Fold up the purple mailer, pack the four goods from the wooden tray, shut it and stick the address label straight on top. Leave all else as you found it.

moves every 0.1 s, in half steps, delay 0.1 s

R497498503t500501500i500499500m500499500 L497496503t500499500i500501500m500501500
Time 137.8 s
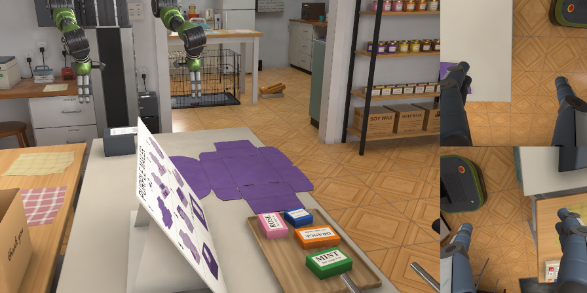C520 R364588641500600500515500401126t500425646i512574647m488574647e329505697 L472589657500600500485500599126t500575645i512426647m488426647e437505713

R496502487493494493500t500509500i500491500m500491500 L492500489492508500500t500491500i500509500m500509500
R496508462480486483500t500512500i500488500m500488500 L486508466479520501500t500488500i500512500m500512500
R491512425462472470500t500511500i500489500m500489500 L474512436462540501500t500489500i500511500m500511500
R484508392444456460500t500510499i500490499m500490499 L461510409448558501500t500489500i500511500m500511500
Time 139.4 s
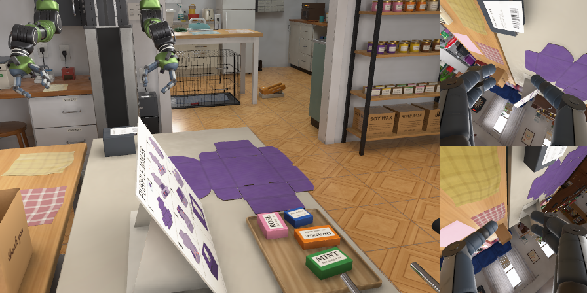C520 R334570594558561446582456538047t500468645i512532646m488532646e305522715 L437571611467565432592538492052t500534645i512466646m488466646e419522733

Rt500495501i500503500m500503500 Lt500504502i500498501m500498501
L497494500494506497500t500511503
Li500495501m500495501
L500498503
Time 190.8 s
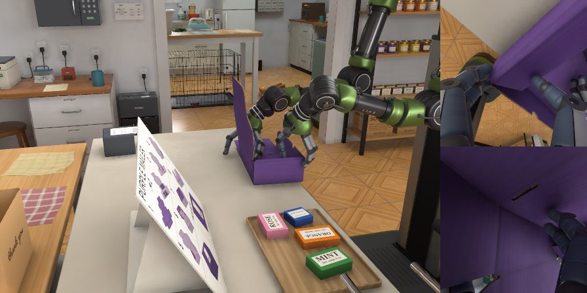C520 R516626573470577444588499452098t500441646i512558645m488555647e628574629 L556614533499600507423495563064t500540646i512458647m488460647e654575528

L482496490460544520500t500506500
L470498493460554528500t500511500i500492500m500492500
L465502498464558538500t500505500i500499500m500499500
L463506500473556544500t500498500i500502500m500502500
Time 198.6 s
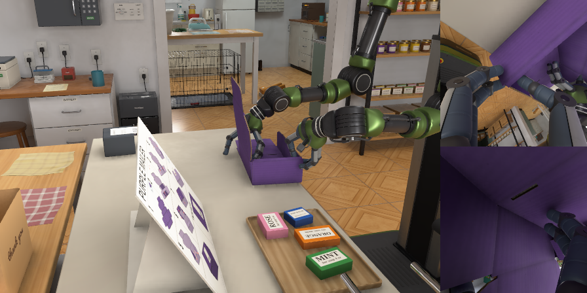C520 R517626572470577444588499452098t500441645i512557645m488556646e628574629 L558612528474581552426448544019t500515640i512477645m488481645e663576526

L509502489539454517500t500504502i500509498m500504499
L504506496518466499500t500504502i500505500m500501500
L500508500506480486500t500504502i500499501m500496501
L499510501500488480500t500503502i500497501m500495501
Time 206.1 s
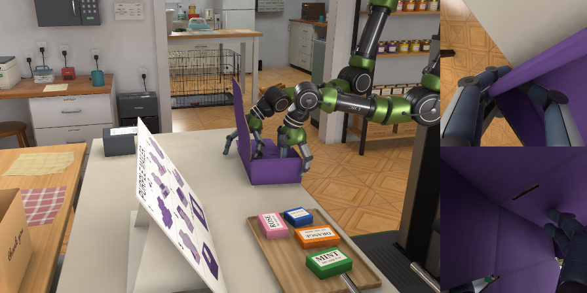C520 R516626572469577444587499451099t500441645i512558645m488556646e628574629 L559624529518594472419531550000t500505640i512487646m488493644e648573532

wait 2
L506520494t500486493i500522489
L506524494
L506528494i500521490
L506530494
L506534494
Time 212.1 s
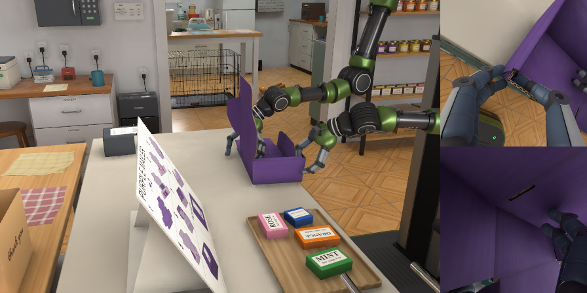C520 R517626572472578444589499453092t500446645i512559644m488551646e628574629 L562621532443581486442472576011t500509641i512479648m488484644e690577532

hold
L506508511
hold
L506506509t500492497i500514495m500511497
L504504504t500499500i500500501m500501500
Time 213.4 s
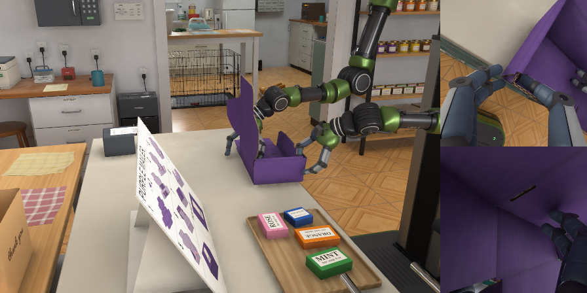C520 R517626573471577444588498453093t500446645i512561644m488551646e628574629 L562620531441580487443470577022t500517643i512475648m488481644e691577533

Lt500495498
Lt500494497
Lt500493497
Lt500492497
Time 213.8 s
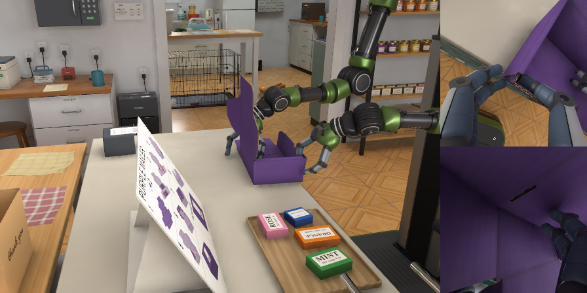C520 R517626572471577444588498453093t500446645i512561644m488551646e628574629 L562619530441580487443470577022t500517642i512475648m488482644e691577533

Lt500499499i500496500m500495501
L504504496t500505500i500496499m500492501
L504504493t500509502i500497499m500492502
L504504493t500510502i500499499m500494501
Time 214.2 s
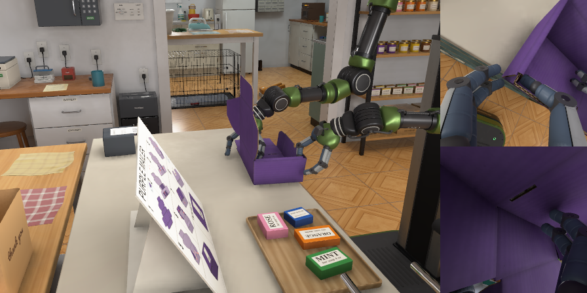C520 R517626572471577444588498453093t500446645i512561644m488551646e628574629 L563619530441580487443470577030t500521643i512472647m488476646e691577533

L501504493501502499500t500510503
L499504493504510493500t500508502
L492504491509522489500t500505502i500501500
L485502490514538480500m500499500
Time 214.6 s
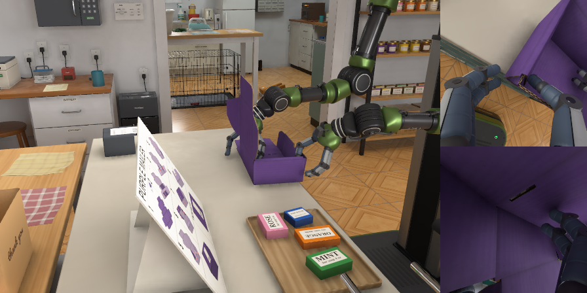C520 R517626572471577444588498453093t500446645i512560644m488551646e628574629 L563620529442581490445470578042t500531645i512472647m488473646e690577533

L480502489519554473500
L475502486523566466500t500498500
L475502486524572462500
L475500486523566466500t500496500
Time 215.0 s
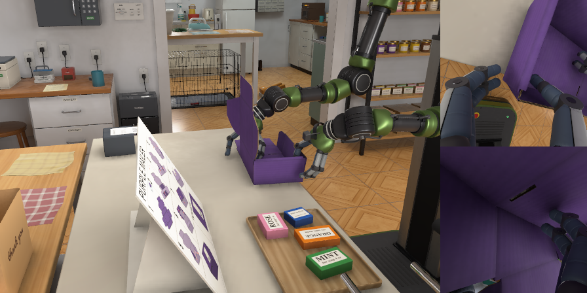C520 R517626572471577444588498453093t500446645i512561644m488551646e628574629 L560621528455588514465468588044t500533646i512472647m488472646e676578531

L480500489519556470500
L487500493514536480500t500496499
Lt500496499
L499498499503508494500t500495499
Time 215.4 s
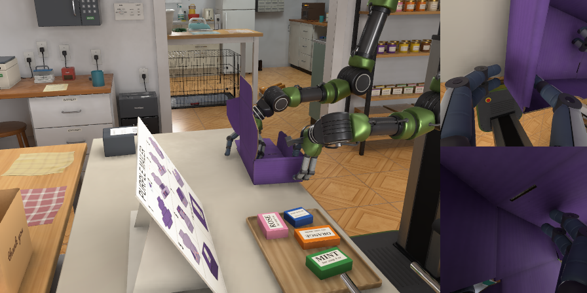C520 R517626572471577444588498453093t500446645i512561644m488551646e628574629 L557621527476591534486462592042t500531646i512472647m488472646e655575523

hold
hold
Lt500496499
hold
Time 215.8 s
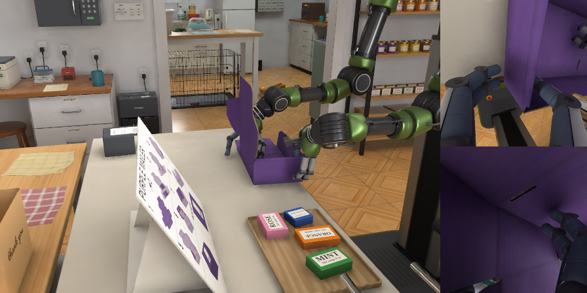C520 R517626572471577444588498453093t500446645i512561644m488551646e628574629 L557621527478591535488462592040t500530646i512472647m488472646e652574522

Lt500498500i500505500m500504501
L500500500t500499500
L499498501i500505500m500510500
L500496503i500505500m500506500
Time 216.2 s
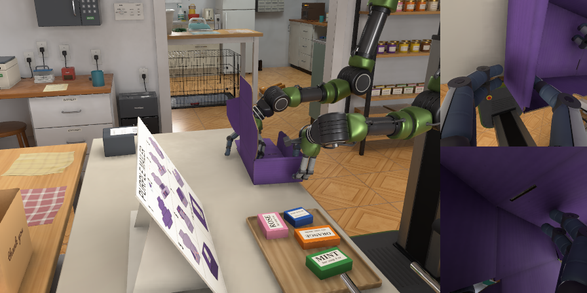C520 R517626572471577444588498453093t500446645i512561644m488551646e628574629 L557621527478591535488462592037t500529646i512476647m488475647e652574522

L500496503i500511500m500512500
L500496503t500492498i500505499m500503499
L500496503t500485495i500508496m500507496
Lt500476491i500512494m500512493
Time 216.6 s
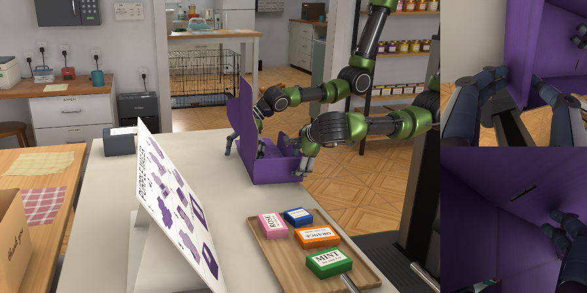C520 R517626572471577444588498453093t500446645i512561644m488551646e628574629 L557620528478591535488462592027t500528645i512484646m488484647e652574522

L500496500t500474489i500515493m500517492
Lt500481492i500514494m500517493
L500494500t500481492i500517493m500520492
L500492500m500520492
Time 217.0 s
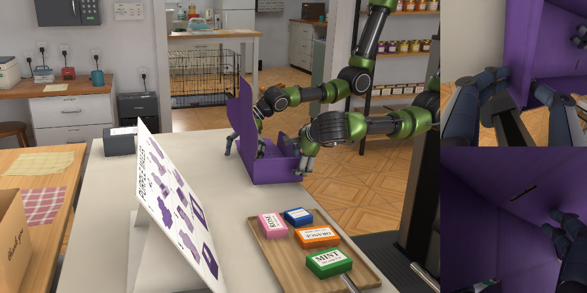C520 R517626572471577444588498453093t500446645i512561644m488551646e628574629 L557620528478591534488462592013t500517642i512488644m488486644e652574522

Lt500481492i500517493m500520492
hold
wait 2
L500498500t500486494i500512495m500513495
L500502500t500492497i500508497m500509497
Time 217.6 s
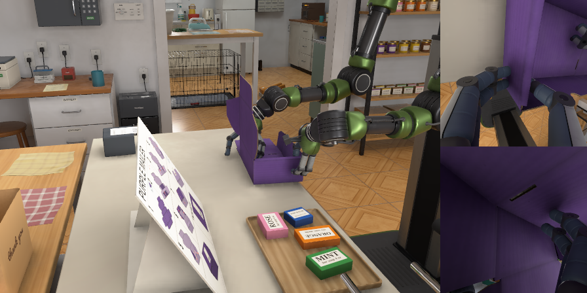C520 R517626572471577444588498453093t500446645i512561644m488551646e628574629 L557620528478591534488463592013t500517643i512488644m488487645e652574522

L500504500t500495499i500505498m500506498
L501506501t500497500i500504499m500505499
L501508501t500498500i500502499m500503499
L501510501t500496499i500505498m500508498
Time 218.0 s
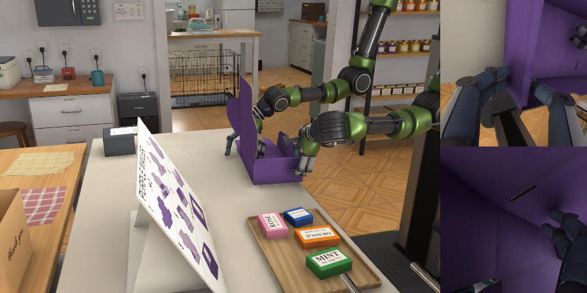C520 R517626572471577444588498453093t500446645i512560644m488551646e628574629 L557620528478591534488462592015t500519644i512488644m488486645e652574522

L501512501t500486494i500512495m500514494
L501512501t500478490i500517492m500520491
hold
Lt500479491i500516493m500519492
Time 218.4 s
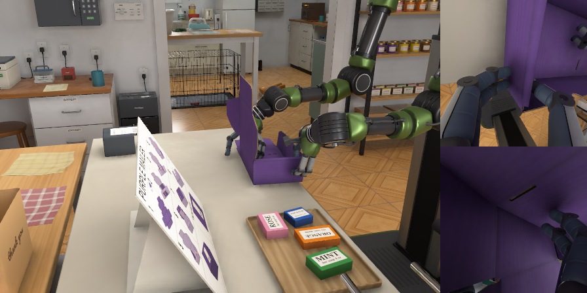C520 R517626572471577444588498453093t500446645i512560644m488551646e628574629 L557621527478591535488462592010t500516643i512490643m488489644e652574522

Li500516493
Lt500482492
hold
hold
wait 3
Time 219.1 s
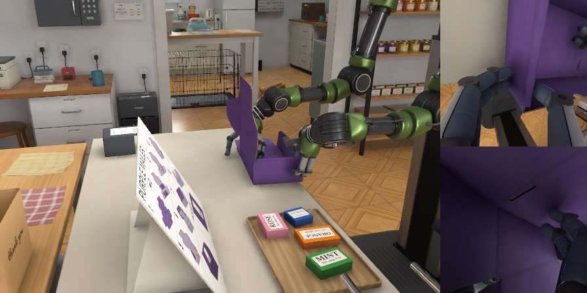C520 R517626572471577444588498453093t500446645i512560644m488551646e628574629 L557621527478591534488463592008t500515643i512491643m488489644e652574522

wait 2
L500514511469500494500
L500522517438500491500
L500528520421500488500
L500532520424500488500t500481490i500513495m500514494
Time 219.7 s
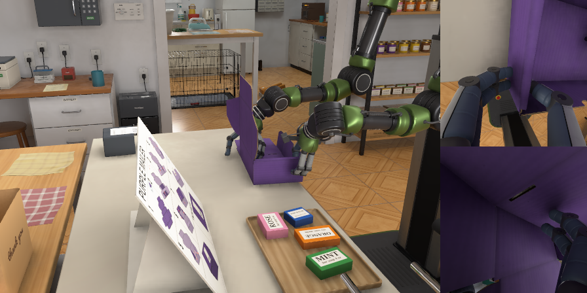C520 R517626572471577444588499453092t500446645i512560644m488551646e628574629 L557621527480597515487482598005t500513642i512492642m488491643e653574524

L500530517446500491500
hold
L503526506489500497500t500487494m500516494
hold
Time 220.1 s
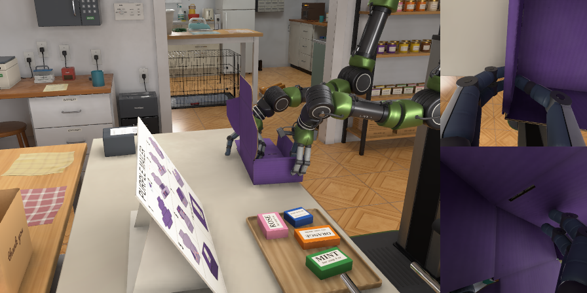C520 R517626572471577444588499453092t500446645i512560644m488551646e628574629 L557622529483598487487511599003t500508638i512488644m488488644e653574528

hold
hold
R503504511504500504500 L503520503
R503486523504498504500t500501500i500494502m500499500 L503518500
R501472552510492504500t500505500i500492502m500496500
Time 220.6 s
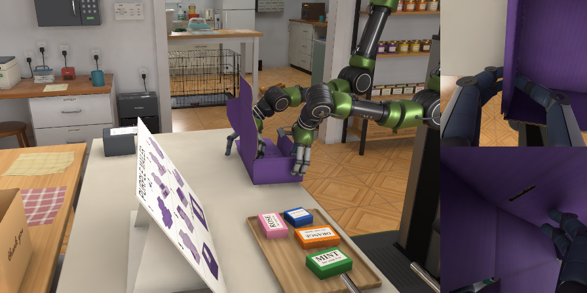C520 R517626572471577444588498453092t500446645i512559645m488551646e628574629 L556623529483598486487512598003t500507638i512487645m488488644e653575529

R500460579514486503500t500507501i500492502m500494501 L504514499
R504458598517482494500t500508501i500493501m500493501
R508462608517482486500t500508500i500492500m500493500
R518458609511488480500t500502500i500496500m500499500
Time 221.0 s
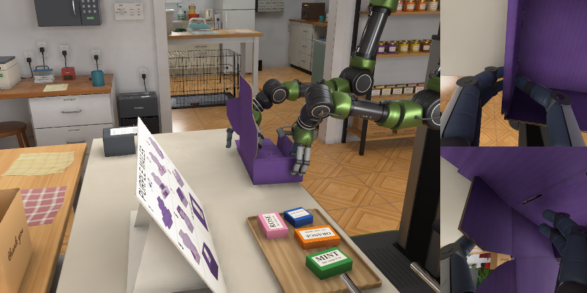C520 R518621583474581447591501458079t500452646i512550647m488546647e630575632 L556622529484598486487512598003t500508638i512488645m488488644e653575529

R529450603504498479500i500500499
R552434572490514470500t500498500i500499500m500503500
R571420532478530463500t500496500i500501500m500504500
R575416479469540455500
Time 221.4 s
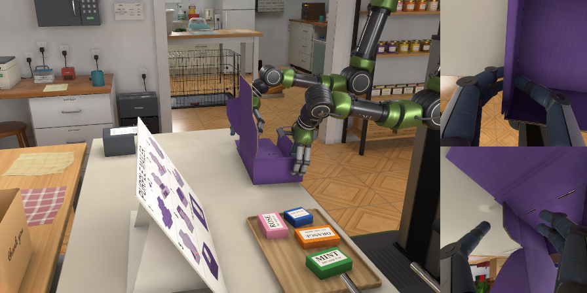C520 R522613600485585449591492460074t500454646i512547647m488545647e631575635 L556622529484598486487512598003t500508639i512488645m488488645e653575529

R565422435469544449500t500495500i500503500m500505500
R545434391471542442500i500503500
R526444362474536439500t500496500i500505500m500505500
R517456343476530442500t500496500i500505500m500505500
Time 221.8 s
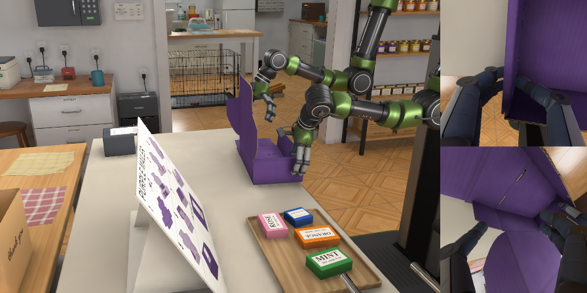C520 R533600592494578438574461445082t500450646i512549647m488549647e630575634 L556622529484598486487512598003t500508639i512488645m488488645e653575529

R509464336478522446500t500496500i500505500
R508472335479514456500t500494500i500506500m500506500
R507480336479506465500
R507486336482500473500t500493500i500507500m500507500
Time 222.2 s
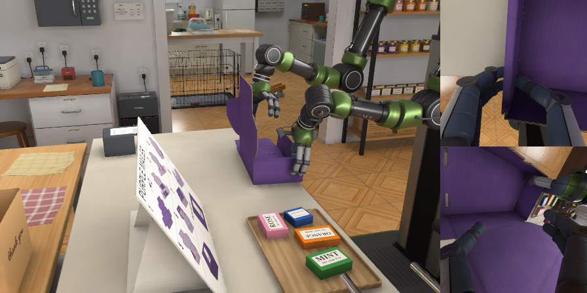C520 R535594566507569428550435443092t500445646i512554647m488554647e617570626 L556622529484598486487512598003t500508639i512488645m488488645e653575529

R509492339485496482500t500496500i500504500m500504500
R514500346492492494500
R518510356499488507500t500502500i500498500m500498500
R519520371506484520500t500506501i500496501m500495501
